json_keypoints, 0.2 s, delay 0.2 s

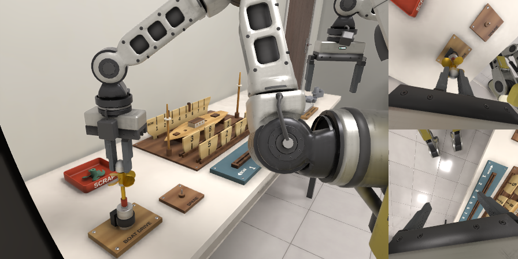R 403 17 1093, 0 0 -100, 0 100 0, 110. L 128 524 973, 0 0 -100, -13 -99 0, 21. Base. Camera -372 328 1265, 92 7 -38, 9 -100 1
{"right": {"points": [403.3, 16.8, 1213.5, 403.4, -48.3, 1093.5, 403.3, 81.7, 1093.5]}, "left": {"points": [128.2, 523.7, 1093.2, 125.4, 503.1, 973.2, 130.6, 544.2, 973.2]}, "base": [0.0, 0.0, 0.000]}

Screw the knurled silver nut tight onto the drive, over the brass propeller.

{"right": {"points": [403.3, 16.7, 1213.5, 403.4, -48.3, 1093.5, 403.4, 81.7, 1093.5]}, "left": {"points": [128.4, 523.7, 1093.3, 125.3, 496.6, 973.3, 130.8, 550.8, 973.3]}, "base": [-0.2, 0.0, 0.000]}
